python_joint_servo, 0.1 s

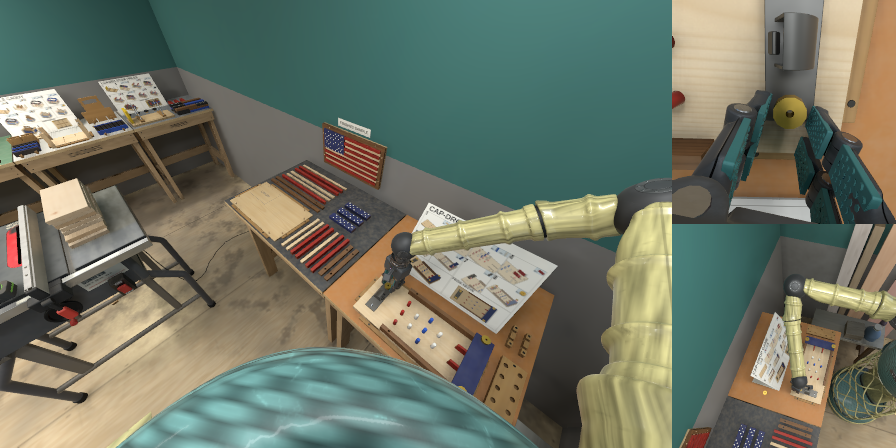R joints 98 36 48 115 -101 -53 -50, 603 -131 897, 0 1 -100, 76 65 0, 34. Torso joints 836. Base. Camera 130 12 1686, 69 11 -72, 16 -99 0
arm.servo_j([1.704, 0.625, 0.840, 2.013, -1.770, -0.933, -0.864])
arm.gripper.move(0.034)
torso.move(0.836)
base.move(0.000, 0.000, 0.000)

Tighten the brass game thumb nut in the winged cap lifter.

arm.servo_j([1.727, 0.593, 0.807, 2.003, -1.755, -0.900, -1.309])
base.move(0.000, 0.000, -0.001)
